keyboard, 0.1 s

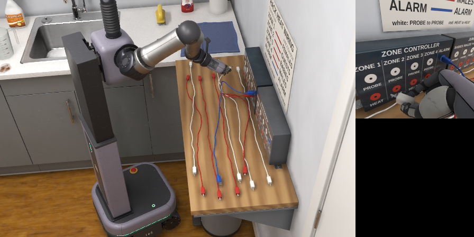R 170 1217 1645, 53 71 47, 66 1 -75, 3, tips 13 28 104, 14 49 105, 6 38 53, -9 36 47. Base. Camera 1328, -4 68 73, 100 5 0

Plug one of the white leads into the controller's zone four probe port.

> s15 e5 x3
